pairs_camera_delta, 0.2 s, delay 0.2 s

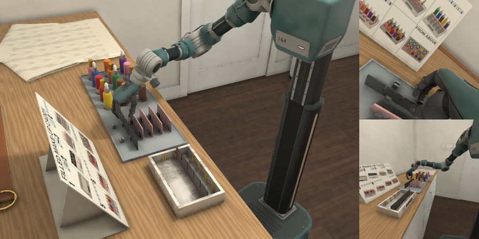R -197 -14 1395, -1 80 60, -91 24 -33, 14, tips 15 33 125, 24 61 125, 7 62 126, -10 40 66, -22 39 59. Base. Camera 913, 2 -80 -60

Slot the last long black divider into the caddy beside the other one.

position x=+0 y=+14 z=+10 rotation rx=+0.0 ry=-0.7 rz=+0.1 grip=-1 thumb thumb_x=+0 thumb_y=+0 thumb_z=+0 index index_x=+0 index_y=+0 index_z=+0 ring ring_x=+0 ring_y=+0 ring_z=-1 little little_x=+0 little_y=+0 little_z=+0 | base forward=+0 left=+0 turn_left=+0.0
